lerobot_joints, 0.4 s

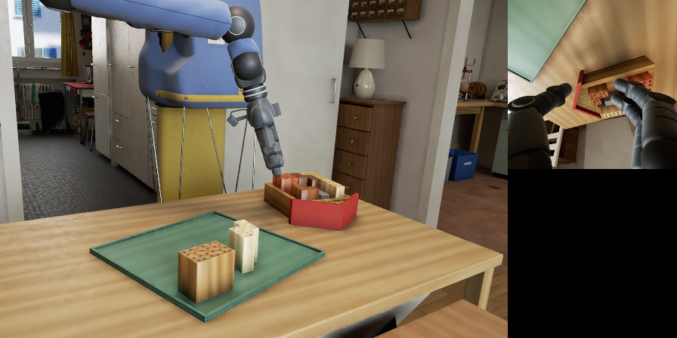R joints 91 50 -100 110 -62 -3 2, 763 -201 149, 17 28 -95, -84 55 1, 71, tips 0 -48 177, 15 47 178, -15 46 178. Torso joints 751. Camera 1643 -868 405, -80 55 -24, 55 83 5
{"j1.pos": 90.8, "j2.pos": 50.1, "j3.pos": -100.1, "j4.pos": 109.9, "j5.pos": -61.9, "j6.pos": -3.4, "j7.pos": 1.9, "grip.pos": 47, "thumb_x.pos": 0.0, "thumb_y.pos": -47.7, "thumb_z.pos": 176.6, "index_x.pos": 15.2, "index_y.pos": 46.8, "index_z.pos": 178.4, "middle_x.pos": -15.2, "middle_y.pos": 45.6, "middle_z.pos": 178.1, "t1.pos": 751.5}

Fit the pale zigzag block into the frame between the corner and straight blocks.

{"j1.pos": 89.5, "j2.pos": 52.0, "j3.pos": -98.8, "j4.pos": 103.3, "j5.pos": -62.5, "j6.pos": -10.4, "j7.pos": 15.8, "grip.pos": 47, "thumb_x.pos": 0.0, "thumb_y.pos": -47.1, "thumb_z.pos": 176.6, "index_x.pos": 15.2, "index_y.pos": 47.0, "index_z.pos": 178.3, "middle_x.pos": -15.2, "middle_y.pos": 45.5, "middle_z.pos": 178.2, "t1.pos": 757.1}
